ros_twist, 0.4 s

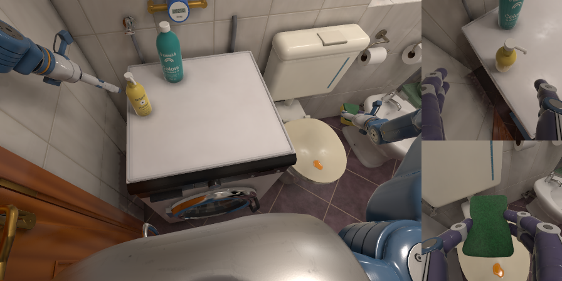R 549 -714 802, 72 -32 -61, -41 -91 -1, 45, tips 0 -35 145, 12 25 146, -12 28 147. L 643 231 1079, 47 -26 -84, -57 -82 -7, 126, tips 0 75 145, 12 -74 147, -12 -74 147. Camera 145 -13 1507, 48 -10 -87, -19 -98 0

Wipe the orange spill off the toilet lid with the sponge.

right_twist: {linear: {x: 0.000, y: -0.001, z: 0.000}, angular: {x: 0.00, y: 0.00, z: 0.00}}
right_gripper: {position: 0.030}
right_thumb: {thumb_x: 0.000, thumb_y: 0.000, thumb_z: 0.000}
right_index: {index_x: 0.000, index_y: 0.000, index_z: 0.000}
right_middle: {middle_x: 0.000, middle_y: 0.000, middle_z: 0.000}
left_twist: {linear: {x: 0.000, y: 0.000, z: 0.000}, angular: {x: 0.00, y: 0.00, z: 0.00}}
left_gripper: {position: 0.126}
left_thumb: {thumb_x: 0.000, thumb_y: 0.000, thumb_z: 0.000}
left_index: {index_x: 0.000, index_y: 0.000, index_z: 0.000}
left_middle: {middle_x: 0.000, middle_y: 0.000, middle_z: 0.000}
